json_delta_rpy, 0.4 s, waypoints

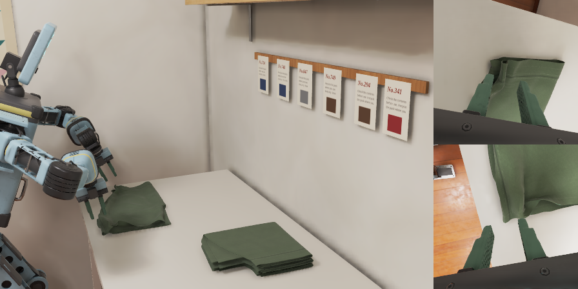R 330 -245 867, 18 0 -98, 98 7 18, 36. L 442 183 863, 41 1 -91, 91 -5 41, 35. Base. Camera 151 -2026 1589, 33 91 -26, 94 -35 -3

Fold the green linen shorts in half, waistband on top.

{"right": {"position": {"x": 15.2, "y": 41.8, "z": 43.6}, "rotation": {"roll": -2.6, "pitch": 2.3, "yaw": 15.6}, "grip": 0.37}, "left": {"position": {"x": 22.4, "y": 0.0, "z": 39.4}, "rotation": {"roll": 3.9, "pitch": 9.1, "yaw": -15.6}, "grip": 0.36}}
